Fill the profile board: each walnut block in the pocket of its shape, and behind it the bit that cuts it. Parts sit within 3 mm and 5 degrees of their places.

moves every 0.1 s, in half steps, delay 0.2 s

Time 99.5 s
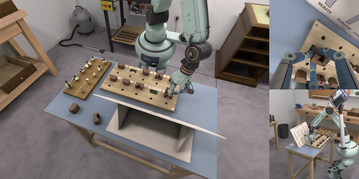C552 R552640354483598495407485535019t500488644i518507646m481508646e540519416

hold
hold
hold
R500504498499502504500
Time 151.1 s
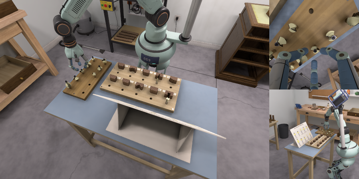C552 R417639399500600500400500503036t500474647i523513647m478513647e480527432

R500524500
R500518500t500505500i495497500m505497500
R500512500
R500508500t500505500m505497500
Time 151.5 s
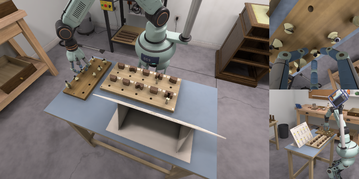C552 R417644399500600500400500503036t500474647i523513647m478513647e478530431

Rt500505500i495497500m505497500
Rt500505500i495497500m505497500
Rt500505500i495497500m505497500
Rt500505500i495497500m506496500
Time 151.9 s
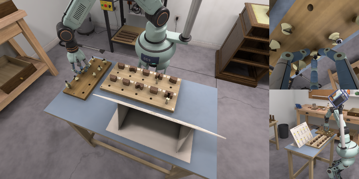C552 R417645399500600500400500503023t500481647i517510647m484510647e478530431

Rt500503499i496498498m505497498
Rt500507496i491495494m510494494
Rt500510494i486492491m515492490
Rt500511494i485492491
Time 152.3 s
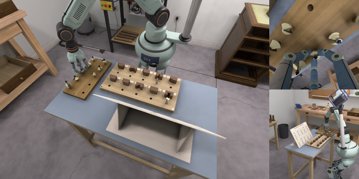C552 R417645399500600500400500503017t500483647i515508647m486508648e478530431

Rt500510495
Ri486493493
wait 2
R500494500
R500488500
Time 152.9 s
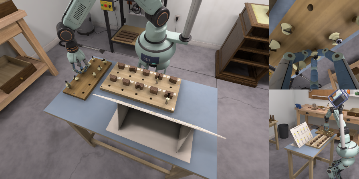C552 R417645399500600500400500503016t500484646i514508646m487508647e478530431

R500482500
R500478500
R500470500
R502464500
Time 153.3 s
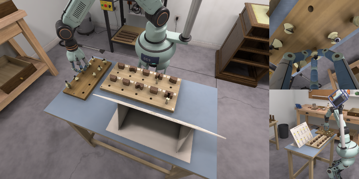C552 R417642398500600500400500503016t500484646i514508646m487508647e479528431

R514460498
R531458495
R552462492500498500500
R571468489
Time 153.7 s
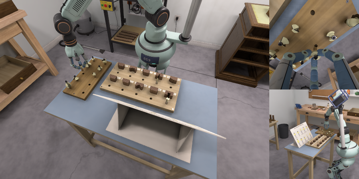C552 R420633398500600500400500504016t500484646i514508646m487508647e484524433

R592482485500496500500
R606498483500496500500
R612506484500496498500
R612508484500494498500
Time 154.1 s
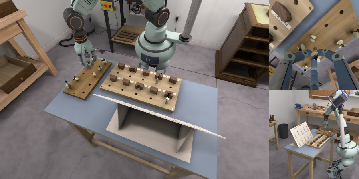C552 R439630396499600500400499501016t500484646i514508646m487508647e497515435

R612512484
R610514484498496498500
R612514482498494498500
R612514482
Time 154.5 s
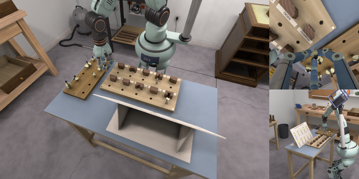C552 R464632393499600500400499497016t500484646i514508646m487508647e509510437

R612514484500496498500
R612516484500494498500
R610514482
R606512483498496498500
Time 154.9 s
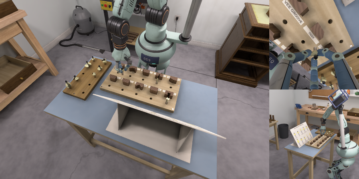C552 R488635390499600500400499493016t500484646i514508646m487508647e517507439

R591508487498496498500
R575508488
R552506490500498498500i485494492
R535504494
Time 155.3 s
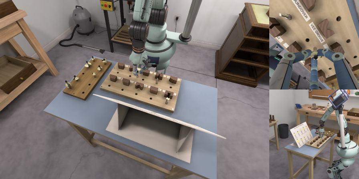C552 R508637387499600499400499491016t500484646i514508646m487508647e523506439

R519502497
hold
hold
hold
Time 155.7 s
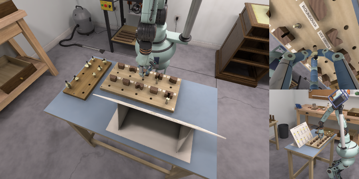C552 R513638386500600500400500490016t500484646i514508646m487508647e524506438

R500502498
R500506498500500502500
R502508500
R502508500
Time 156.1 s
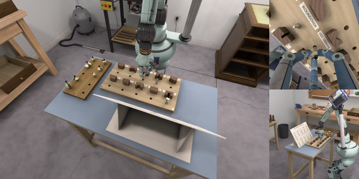C552 R513639386499600500400499491016t500484646i514508646m487508647e523507438

R500508500
R498510500
R500510500
R500510500
